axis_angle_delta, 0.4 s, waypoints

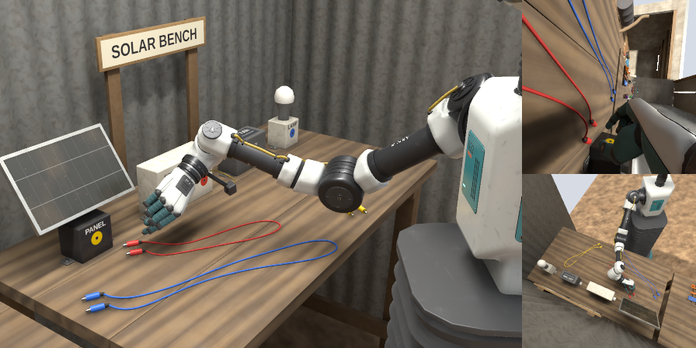R 668 -275 907, 75 10 -66, -14 99 0, 12, tips 15 28 124, 15 66 125, 6 44 74, -10 40 66, -22 39 59. Base. Camera 362 847 1539, 5 -91 -40, -100 -6 2

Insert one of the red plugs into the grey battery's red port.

position: 3.3 -0.7 -4.8; rotation: 0.37 -0.86 0.34 0.2; gripper: 1.2; thumb: 0.0 0.1 0.0; index: 0.0 0.0 0.0; middle: 0.0 0.0 0.0; ring: 0.0 0.0 0.0; little: 0.0 0.0 0.0
base: 0.0 0.0 0.0
